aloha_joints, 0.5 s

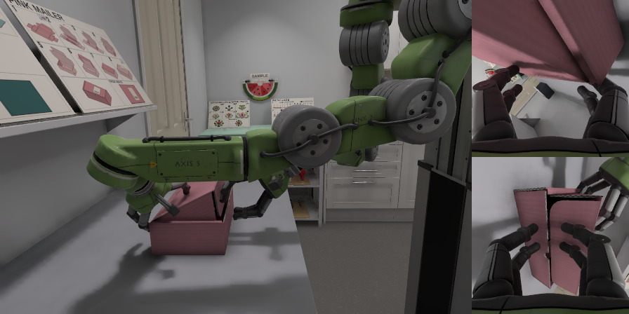R joints -57 -33 50 89 -19 -88 81, 452 57 954, 82 2 -57, 57 1 82, 35, tips 18 -26 146, 18 24 146, -18 23 146, -18 -26 146. L joints 7 21 47 24 92 -118 -93, 614 68 957, 1 -79 -61, 63 48 -61, 99, tips 19 58 147, 18 -57 147, -18 -58 147, -18 57 147. Torso joints 746. Base. Camera 376 717 1215, 9 -97 -22, -100 -8 -4
[0.128, 0.359, 0.813, 0.420, 1.600, -2.056, -1.620, 0.79, 0.019, 0.058, 0.147, 0.018, -0.057, 0.147, -0.018, -0.058, 0.147, -0.018, 0.057, 0.147, -0.990, -0.568, 0.880, 1.558, -0.338, -1.528, 1.410, 0.27, 0.018, -0.026, 0.146, 0.018, 0.024, 0.146, -0.018, 0.023, 0.146, -0.018, -0.026, 0.146, 0.746, 0.000, 0.000, 0.000]

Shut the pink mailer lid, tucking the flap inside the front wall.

[0.128, 0.320, 0.819, 0.469, 1.605, -2.072, -1.718, 0.79, 0.019, 0.057, 0.146, 0.018, -0.058, 0.147, -0.018, -0.058, 0.147, -0.018, 0.058, 0.147, -0.967, -0.562, 0.900, 1.532, -0.227, -1.582, 1.388, 0.30, 0.018, -0.027, 0.146, 0.018, 0.027, 0.147, -0.018, 0.030, 0.147, -0.018, -0.026, 0.146, 0.746, 0.000, 0.000, 0.000]
